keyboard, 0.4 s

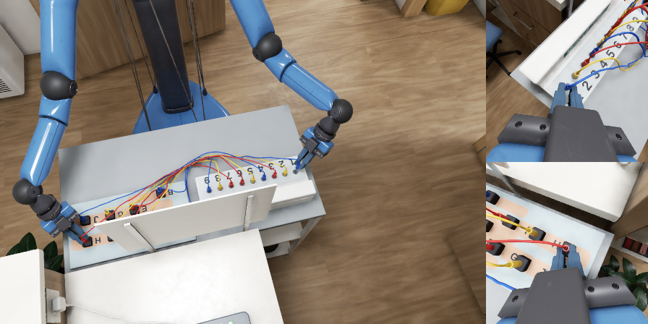R -472 1194 262, 46 79 -40, -66 0 -75, 11. L 230 1141 505, -42 80 -42, -69 1 72, 11. Base. Camera 1248, 3 91 41, 100 -3 0

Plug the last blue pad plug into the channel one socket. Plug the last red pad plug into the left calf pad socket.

R> x11 L> a1 f5 s1 i1 l1 x11
